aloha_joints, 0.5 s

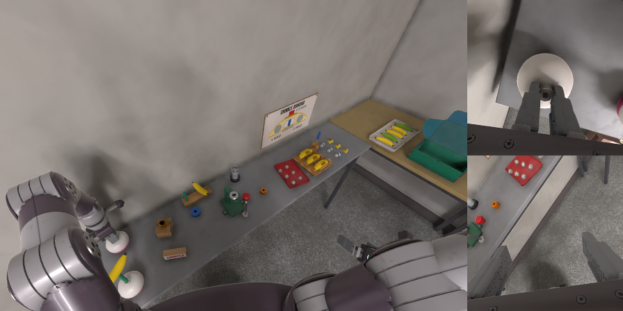R joints 87 31 18 133 93 47 21, 233 -436 215, 73 1 -69, -26 -92 -28, 94. L joints 33 50 27 76 -2 27 97, 421 426 79, -2 1 -100, -79 -62 1, 18. Torso joints 780. Base. Camera 21 -12 879, 71 -9 -70, -12 -99 0
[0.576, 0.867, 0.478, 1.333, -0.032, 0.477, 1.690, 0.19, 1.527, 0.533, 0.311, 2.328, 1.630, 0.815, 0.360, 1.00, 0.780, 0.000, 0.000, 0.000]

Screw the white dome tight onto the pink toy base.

[0.577, 0.919, 0.475, 1.296, -0.031, 0.473, 1.688, 0.00, 1.520, 0.525, 0.312, 2.335, 1.639, 0.814, 0.357, 1.00, 0.779, 0.000, 0.000, 0.000]
